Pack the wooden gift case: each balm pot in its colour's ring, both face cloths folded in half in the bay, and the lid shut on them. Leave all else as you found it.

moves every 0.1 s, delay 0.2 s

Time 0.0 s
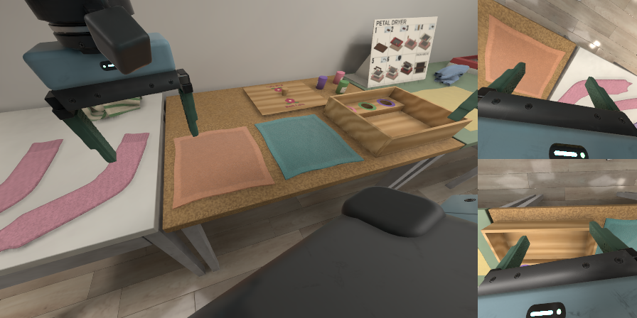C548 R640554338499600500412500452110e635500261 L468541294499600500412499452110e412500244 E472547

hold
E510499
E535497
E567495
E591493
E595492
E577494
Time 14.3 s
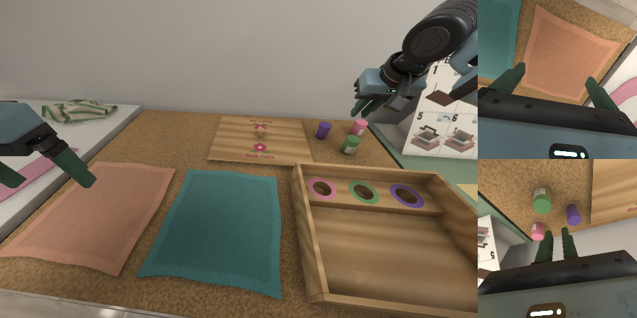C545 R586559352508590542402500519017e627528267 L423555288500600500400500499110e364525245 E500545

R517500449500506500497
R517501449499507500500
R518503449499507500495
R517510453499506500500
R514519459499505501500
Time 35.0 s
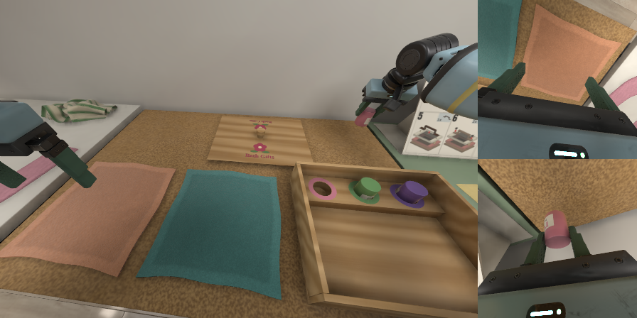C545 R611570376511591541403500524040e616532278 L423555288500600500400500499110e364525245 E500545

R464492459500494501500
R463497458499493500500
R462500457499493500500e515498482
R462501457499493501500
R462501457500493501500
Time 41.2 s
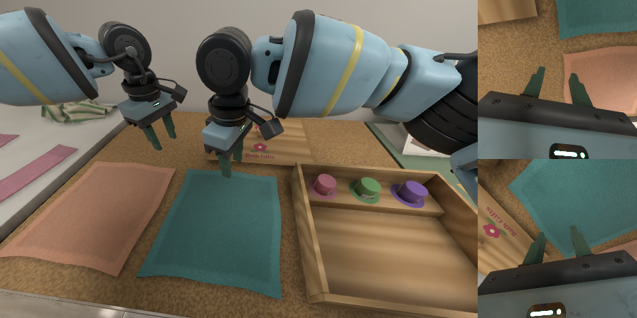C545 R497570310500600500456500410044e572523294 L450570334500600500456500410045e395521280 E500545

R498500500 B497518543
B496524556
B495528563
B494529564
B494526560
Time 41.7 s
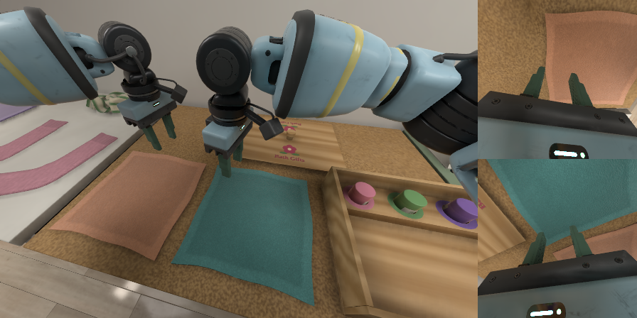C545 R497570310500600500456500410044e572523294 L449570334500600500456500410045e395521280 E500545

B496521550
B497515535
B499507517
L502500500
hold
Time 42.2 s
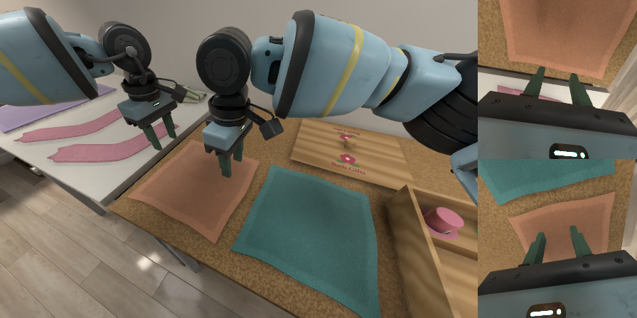C545 R497570310500600500456500410044e573523293 L450570334501600500456500410045e396521281 E500545

hold
hold
hold
hold
hold
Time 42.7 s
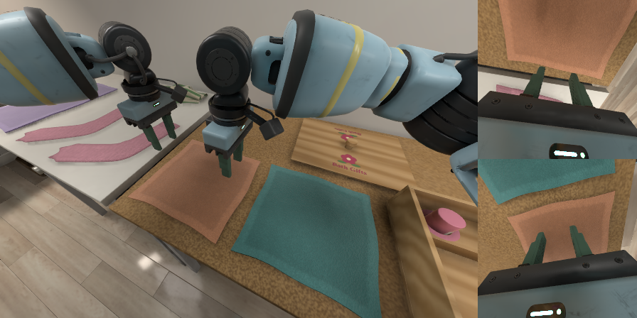C545 R497570310500600500456500410044e572523294 L450570333500600500456500410045e395521280 E500545

R499521497500501500500 L500521499500501500500
R498541494500502500500 L499542498500502500500
R498549493500503500500 L498551498499503500500
R499543494500503500500e500520503 L499545499500503500500
R500533496e500515502 L500533499
R500521499e500509501 L500521499
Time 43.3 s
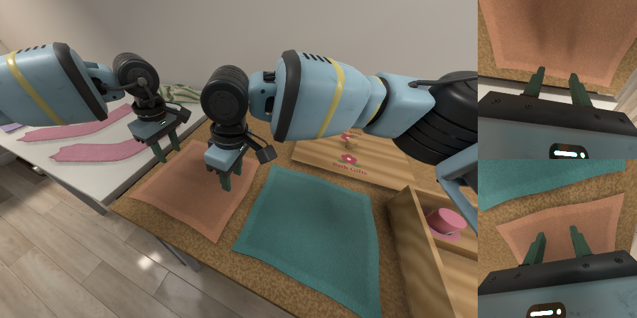C545 R497584308500600500454500411044e572530295 L449584333500600500454500411045e393528281 E500545

R500511500 L500511500
hold
hold
R500505499499500500490 L500506499499500500490
R501504499500500500490 L501505499499500500490
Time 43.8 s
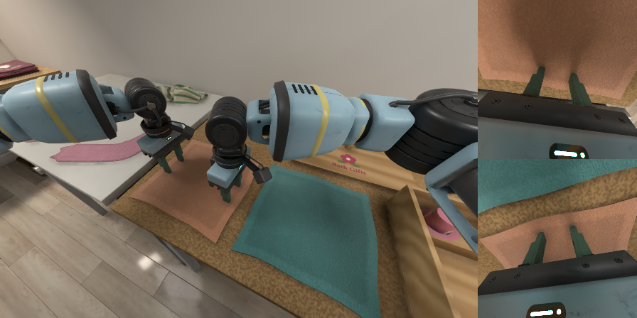C545 R496593308500600501453500412044e572534296 L449593334500600501453501412045e393532282 E500545

R502504499500500500490 L502504499500500500490
R503504500500500499490 L503504499500500499490
R504504500499500499490 L503504499499500499490
R504504500499500499490 L503504499499500500490
R505504499500500499490 L503504499500500500490
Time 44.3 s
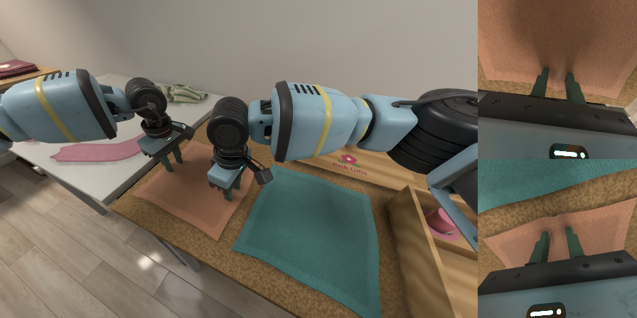C545 R497593307499600500453500412028e573534296 L450592333500600501453500412029e393532281 E500545

R504504499500500499490 L503504499500500500490
R504504499499500499491 L503504499499500499490
R503504500499500499493 L502505499499500499494
R503504500499500499493 L502504499499500500494
R503504500500500499495
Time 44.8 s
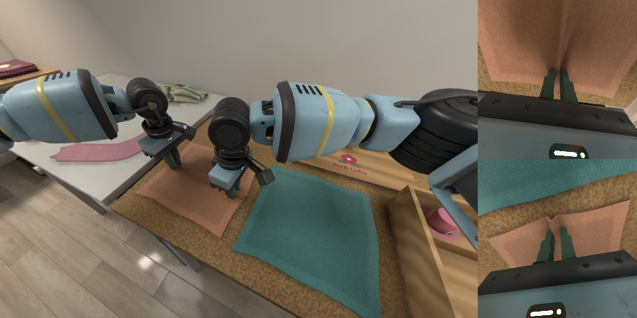C545 R497593307499600500453500412013e574534296 L450592333500600500453500412011e393532282 E500545

R503504500500500499495
R503504500499500499495
L501504499500500499490
hold
L501504499499500500500
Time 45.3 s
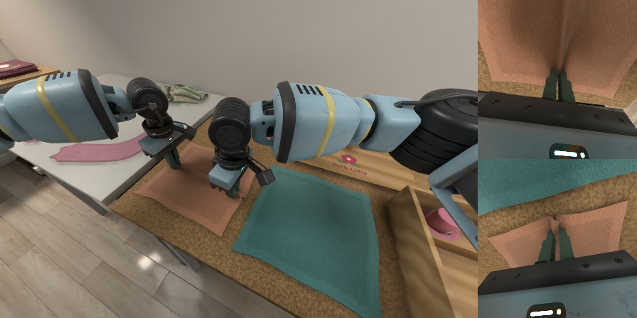C545 R497593307499600501453500412009e574534296 L451592332499600500453500412006e394532282 E500545

hold
R503500500 L501501499
R503480500 L501481499
R502457501 L501457500e501478496
R501443500 L500442501e504471496
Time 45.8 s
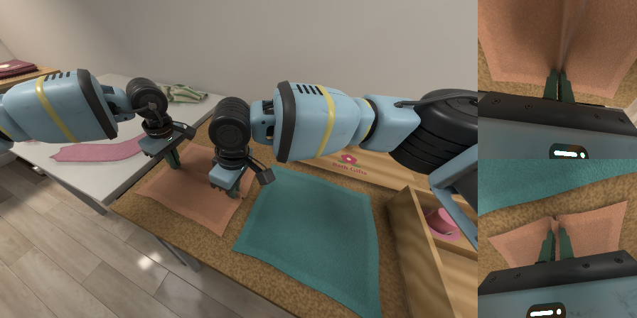C545 R497592307499600500453500412008e574534296 L451592332500600500453500412005e393532281 E500545

R500442499 L500442500e506474497
R500443500 L500444500e508474497
R501444500 L500444500
R505444499e498472491 L504444498500499500500
R512448498500498500500e504474490 L511448494500497500500
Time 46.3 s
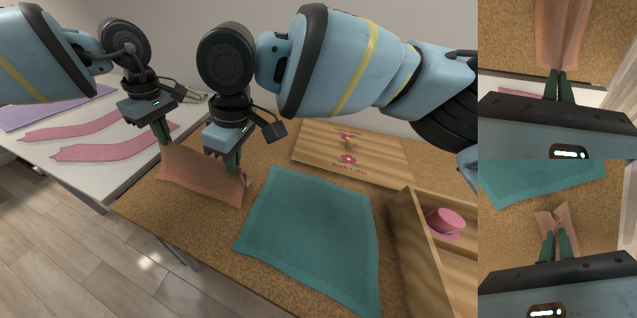C545 R498568307500600500453500412008e573520293 L451568332500600500453500412004e395519280 E500545

R525458497500494500500e517481490 L523458487500494501500
R537470496500491500500e530484488 L533470480500492501500
R544484495500490500500e538488486 L540484476500490500500
R547493494500489500500e541497487 L543493474500489500500
R547499494499489499500e542506488 L543499474499488500500
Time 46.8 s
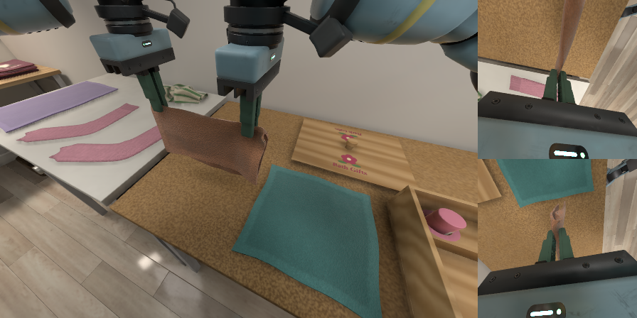C545 R508541306500600500460500408008e580508288 L460541327500600500460500408004e404507279 E500545

R547500495499489499500e540508487 L543500474499489500500
R547501494500489500500 L543501474500489499500
R547500494500489500500e540507480 L543500473500489499500
R548500494500489499500e538503476 L543499474500488500500
R548500494500489499500e536505475 L543500474500488500500
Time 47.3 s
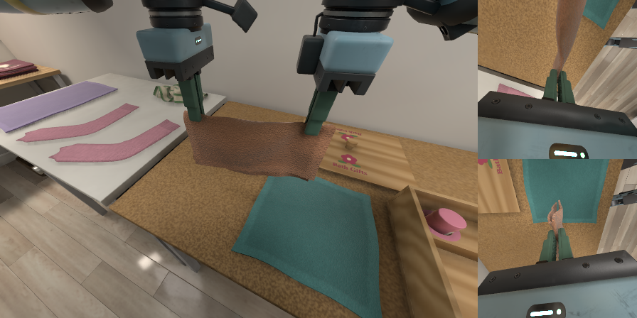C545 R533539302500600500480500402006e602510280 L483539313500600500480500402004e416501280 E500545

R547500494499489500500e534512477 L543501474499489500500
R547500494499489500500e531514477 L543500474499489499500
R547500494500489500500e529514475 L543500474500488500500e536498501
R544500494500490499500e525513477 L540500476500489500500e534501501
R528500497500494499500 L525500485
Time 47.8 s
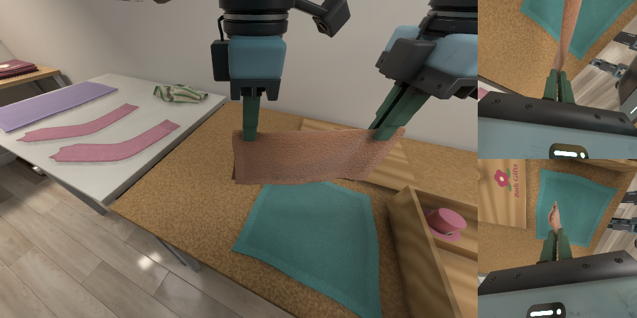C545 R559539299499600500501500400005e622515267 L507539299500600500500500400004e433495280 E500545

L508500495500498500500
hold
hold
L498500501
hold
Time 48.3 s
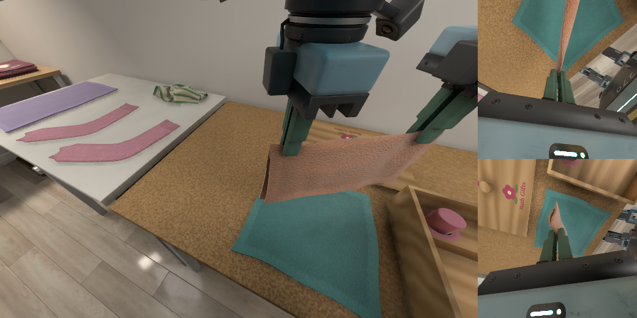C545 R571539298500600500510500401005e629519261 L518539292500600500510500401004e443495280 E500545

B499497493
R500500500 B496492481
R502500499 B493487466
B490482453
B488478442
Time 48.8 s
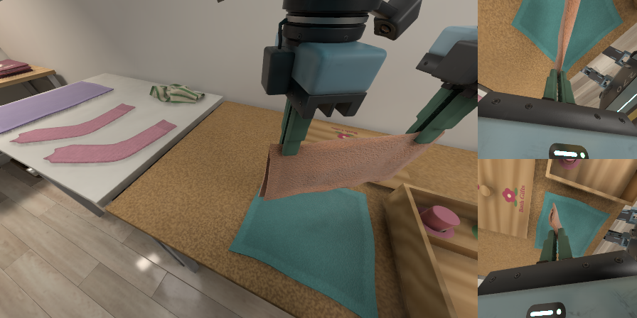C546 R571539298500600500510500401005e629519260 L518539292500600500510500401004e444495280 E500545

B486475434
B484473428
L499500499500500500500 B484472426
B485473428
L499500500 B486475433
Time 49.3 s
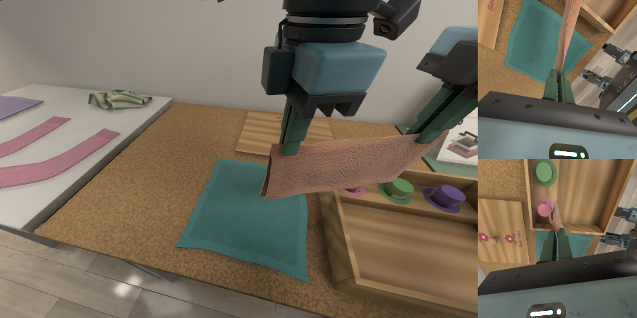C545 R571539298500600500510500401005e629519260 L518539292500600500511500401004e443495280 E500545

L498500501 B487478441
B490481452
B493486465
B496492479
hold
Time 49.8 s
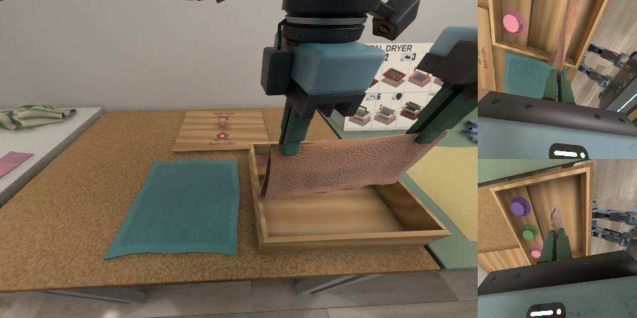C545 R571539298500600500510500401005e628519261 L518539292500600500511500401004e442495280 E500545

hold
hold
hold
R502500500500500500500
hold
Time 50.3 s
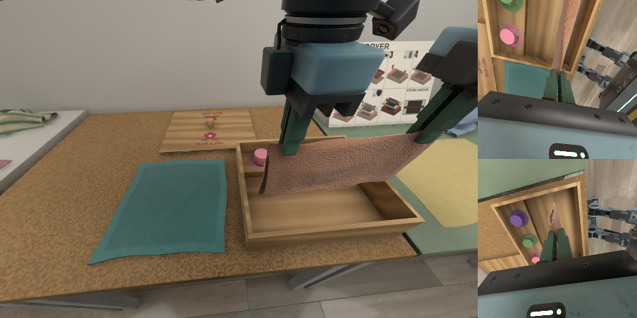C545 R571539298500600500510500401005e629519261 L518539292501600500511500401004e443495280 E500545

R500500500
hold
hold
R500500500 L500500500500500500500
hold
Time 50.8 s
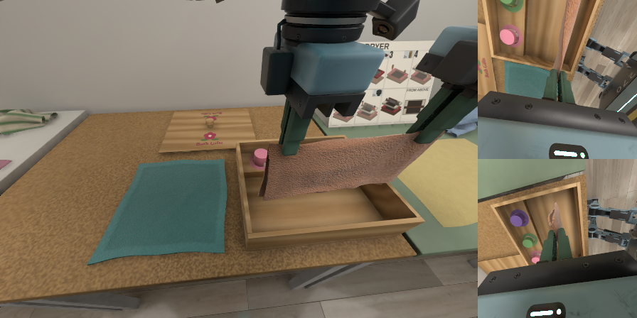C545 R571539298500600500511500401005e629519261 L518539292500600500511500401004e443495280 E500545

hold
hold
hold
hold
R502512493 L501512493
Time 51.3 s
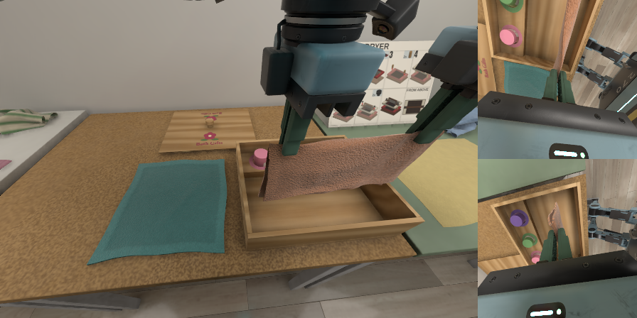C545 R571539298500600500511500401005e629519261 L518539292501600500511500401004e443495280 E500545

R503524486 L501525486e498512508
R503530483 L502530483e498519512
R503530484 L502529484500501500500
R503529484 L501529484
R503529484500501500500 L501529485
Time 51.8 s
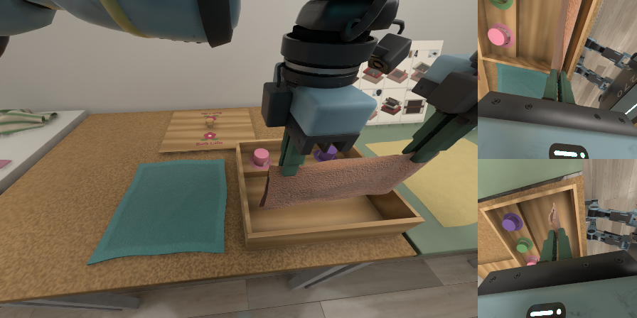C545 R571547293500600500511500401005e632523257 L519547288501600500511500401004e442499283 E500545

R502529490 L501529491
R501527500 L500527500499501501500
R500522515e500506503 L499521514
R499517526e495502510 L497517526
R498514531 L497514531501500500500
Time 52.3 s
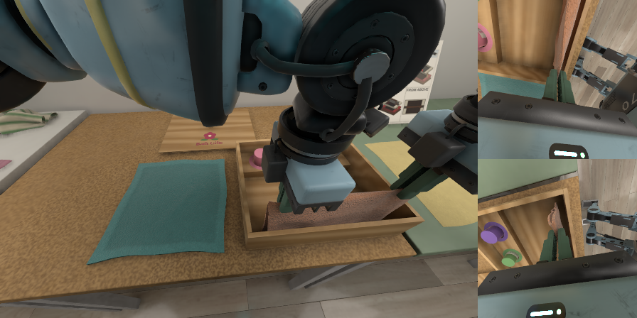C545 R572562288500600500510500400005e637530253 L520562283500600500510500400004e443505286 E500545

R497515531 L496515531
R498518529 L497518529
R499521527 L497521527
R499525524 L498524525
R499527522 L498526522
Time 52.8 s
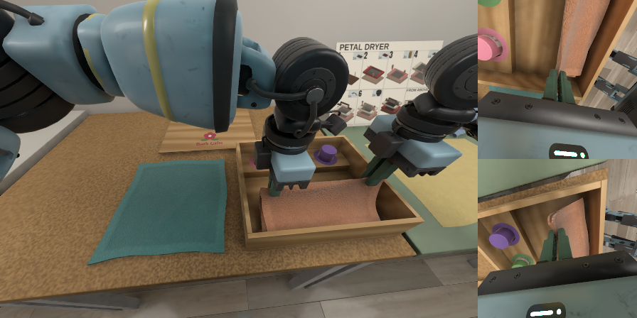C545 R571570301500600500510500400005e633533260 L518570296500600500510500400004e442512290 E500545

R499528520 L498528520
R499527517e494506508 L497527518
R500518511e496502505 L498517511
Re499500501 L499506504
hold
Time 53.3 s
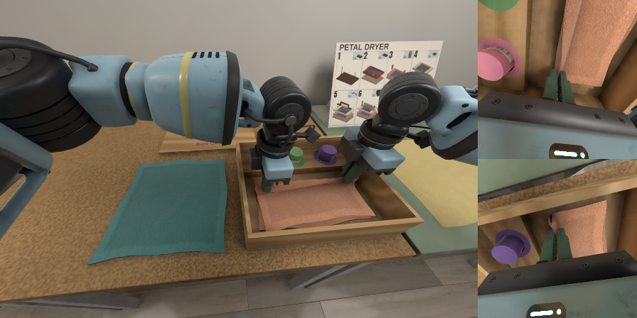C545 R570584313500600500510500400005e630538265 L517584307500600500510500400004e442521293 E500545

hold
hold
R501500502500500500510 L499500502500500500510
R501500502500500500512 L499500502500500500513
R500500502 L500500502
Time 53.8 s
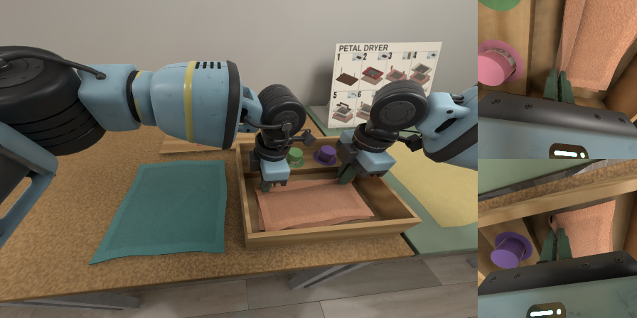C545 R570588315500600500510500400005e629538266 L517588309500600500510500400004e443523293 E500545

R499500502500500500509 L500500503500500500509
R500500503 L500500503
R500496503 L500496503
R499476505 L500477505
R498455506 L499456507
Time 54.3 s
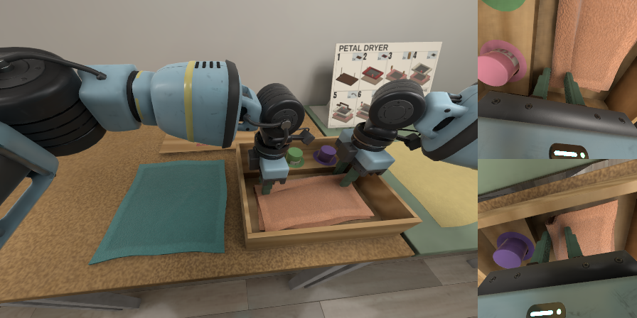C545 R570588316500600500510500400026e629539266 L517588311500600500510500401026e442523293 E500545

R496445504 L497445505
R491448502500501500503 L491449502500501500503
R473467498e482480515 L474467498e477480492
R455487495500500499505e475486521 L455487496500500501505
R444500493500500499500e470492525 L445499495500500500500
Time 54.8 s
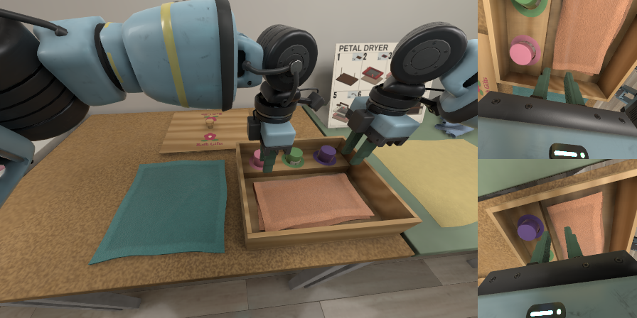C545 R568567318500600500510500400026e625531269 L515567313500600500509500400026e441514291 E500545

R443504494500501500503e467493525 L444503495500500500506
R444507493e465495524 L445507494
R445506493e462495523 L445506494499501500503
R444506493e460495521 L445506494
R444506493500500501505 L444506494
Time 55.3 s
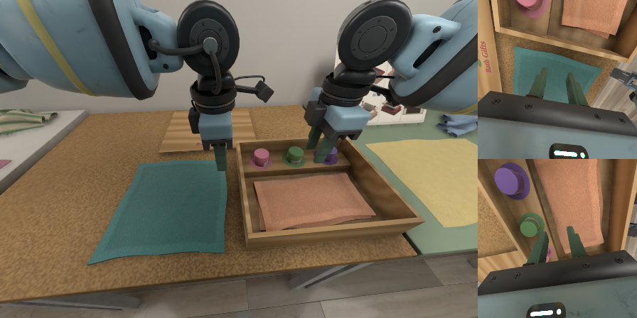C545 R541564314500600500508500400034e609524281 L488564309500600501509501400034e415511285 E500545

R444506493 L445506494500501501500
R445505493500501500503 L445505494500501501505
R444505493e452496511 L445505495
R444506493e450497508 L445506495500500500503
R445506493e449499505 L445506494
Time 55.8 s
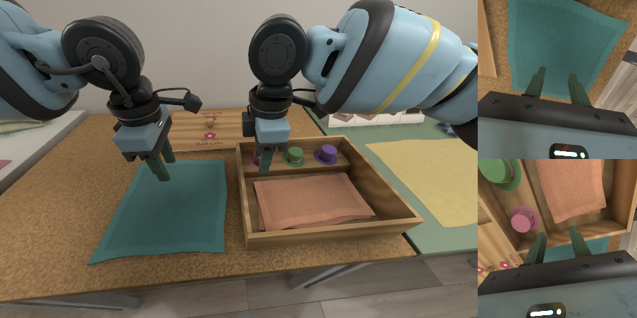C545 R511567310500600500508500400042e584523292 L458567306500600500507500400042e388517273 E500545

R449506494e452501502 L449505494
R468503496501501501500 L468503497
R489501498501501501503 L489501499
hold
hold
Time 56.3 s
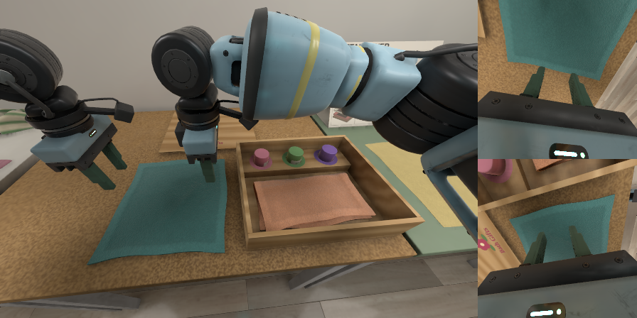C545 R485570306501600500507500400042e560522294 L432570303501600500507500400045e371524257 E500545

hold
hold
hold
R501521497500501500500 L501520500500502500500
R500541493500503500500 L500541499500504500500e497512500
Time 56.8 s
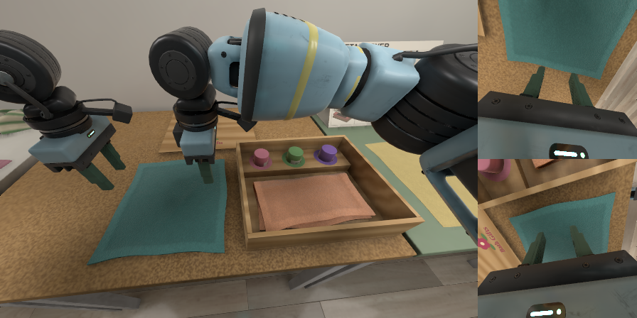C545 R484570306500600500507500400045e560522294 L432570303500600500507500400045e371524257 E500545

R500548492499504500500 L499548498500504500500
R500543492500503500500 L500542498500503500500
R501532495e501514502 L500532498500502500500
R500521498e500509501 L500521499
R500510500e501503500 L500510500
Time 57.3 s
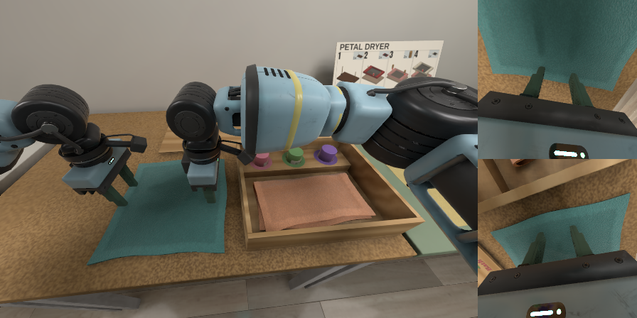C545 R485588303500600500502500400045e561532296 L432588302500600500502500400045e370530257 E500545

Re500500500 L500504500
hold
hold
R500504500500500500490 L501504500500500500490
R501504500500500500490 L502504500500500500490
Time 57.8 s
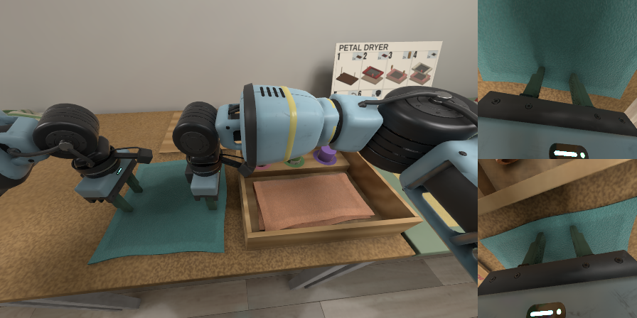C545 R484593303500600500502500400045e561534296 L432593303500600500501500400045e369532258 E500545

R502504500499500500490 L502504500499500500490
R503504501500501499490 L502504500499500500490
R504504501500500499490 L503504500500500499490
R504504501500500499490 L503504500500500499490
R504504502500500499490 L504504500499500500490
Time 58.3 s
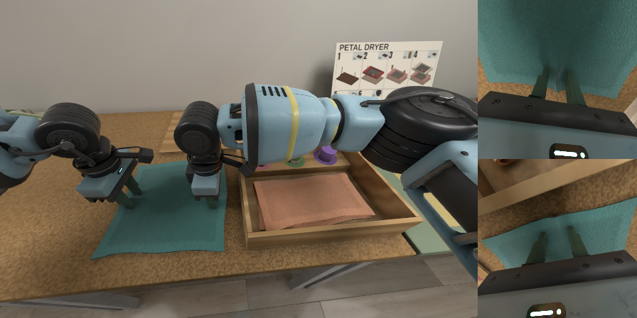C545 R485593303499600500502500400037e562534296 L432593303500600500501500400029e370532259 E500545

R504504502500500499490 L503504500499500500490
R504504501500500499490 L503504500500500499491
R504504501500500499490 L502504500500500499494
R503504502500500499494 L502504500499500500495
R503504502500500499494
